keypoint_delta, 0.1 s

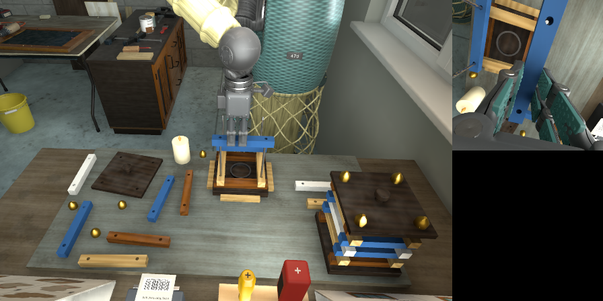R 29 458 567, 0 100 0, -5 0 -100, 21. Base. Camera 1514, 0 67 74, 100 0 0

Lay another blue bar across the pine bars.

R500505500499501480501501521 B500500500
